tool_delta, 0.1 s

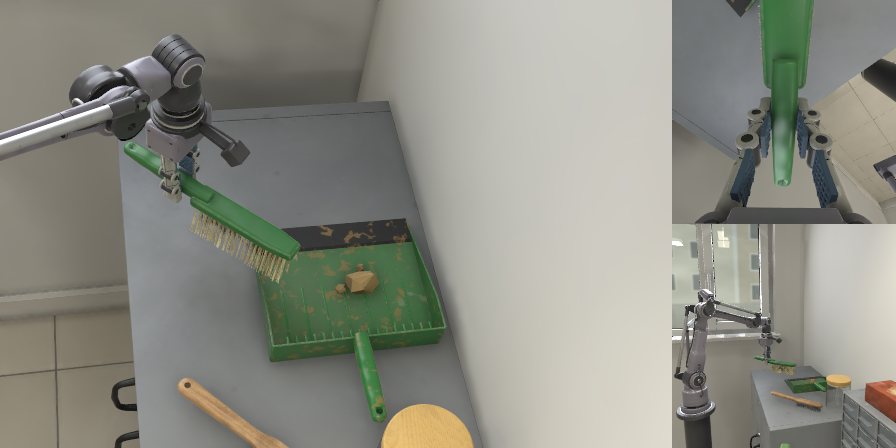R -78 1071 775, 0 100 0, -52 0 -85, 21. Camera 1200, 10 82 56, 99 -13 0

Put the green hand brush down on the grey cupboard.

R498501501500501505480
